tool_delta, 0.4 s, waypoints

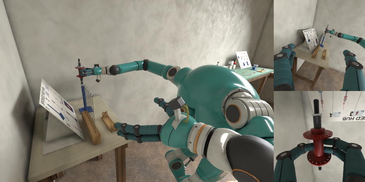R -386 221 891, -97 0 -25, 25 1 -97, 18, tips 0 -19 129, 12 16 130, -12 15 130. L 17 196 320, -68 11 72, 69 -21 69, 126, tips 0 75 145, 12 -74 147, -12 -74 147. Base. Camera 525, 1 37 93, 100 -2 0

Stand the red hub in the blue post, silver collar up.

R504501499500500500485t500518490i500485492m500485492 L500500500 B500500500
